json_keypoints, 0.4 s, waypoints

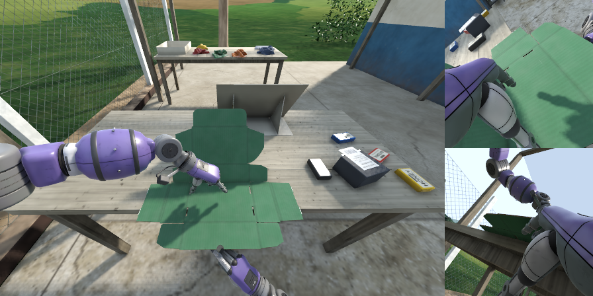R 292 19 704, 58 74 -34, 21 27 94, 72, tips 15 -12 123, 15 106 123, 6 44 74, -10 40 66. L 460 46 821, 0 0 -100, 0 100 0, 72, tips 15 12 123, 15 -105 124, 6 -44 75, -10 -40 66. Base. Head 0 43. Camera 178 0 1291, 73 0 -68, 0 -100 0
{"right": {"points": [223.0, -69.7, 744.9, 282.4, 6.9, 660.4, 301.8, 31.9, 747.1], "thumb": [15.1, -12.3, 123.0], "index": [15.5, 106.1, 123.5], "middle": [6.1, 43.8, 74.4], "ring": [-10.1, 40.3, 66.3]}, "left": {"points": [459.9, 46.2, 940.7, 460.2, 92.2, 820.8, 460.5, 0.5, 820.7], "thumb": [15.3, 12.3, 123.0], "index": [15.1, -105.3, 123.8], "middle": [6.2, -43.6, 74.7], "ring": [-10.1, -39.9, 66.5]}, "base": [0.0, 0.0, 0.000], "head": [-0.001, 0.751]}

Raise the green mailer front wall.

{"right": {"points": [222.0, -69.7, 747.5, 281.4, 6.9, 663.0, 300.9, 31.9, 749.9], "thumb": [14.9, -12.0, 123.1], "index": [15.5, 106.2, 124.0], "middle": [6.2, 43.7, 74.9], "ring": [-10.1, 40.3, 66.2]}, "left": {"points": [460.0, 46.1, 924.2, 460.3, 92.3, 804.3, 460.6, 0.3, 804.2], "thumb": [15.5, 12.1, 123.6], "index": [15.0, -105.4, 123.9], "middle": [6.2, -43.6, 74.6], "ring": [-10.1, -39.9, 66.4]}, "base": [0.1, 0.0, 0.000]}
